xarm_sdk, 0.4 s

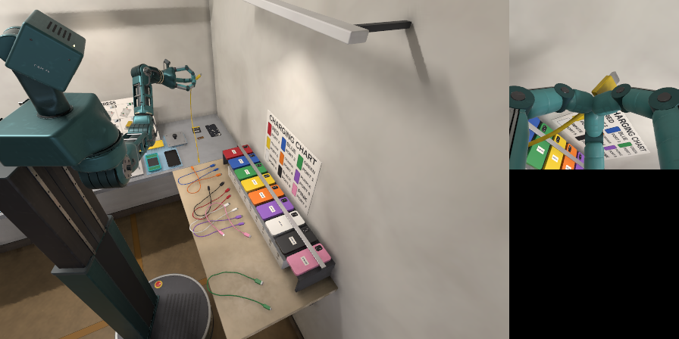R 233 651 538, 94 29 -16, 33 -80 50, 0, tips 0 -9 137, 5 3 136, -8 5 138. Base. Camera 445 -524 1016, 5 74 -67, 100 -4 3
arm.set_servo_cartesian([232.7, 651.2, 538.1, 107.4, -58.5, 92.2])
arm.set_gripper_position(0)
arm.move_thumb(0.0, -8.9, 137.1)
arm.move_index(5.2, 3.0, 135.6)
arm.move_middle(-8.2, 4.8, 137.6)
base.move(0.0, 0.0, 0.0)

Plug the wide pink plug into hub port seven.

arm.set_servo_cartesian([227.1, 628.0, 514.6, 116.6, -57.0, 87.7])
arm.move_thumb(0.0, 3.1, 127.9)
arm.move_index(-7.8, -4.0, 124.4)
arm.move_middle(7.7, -4.2, 123.5)
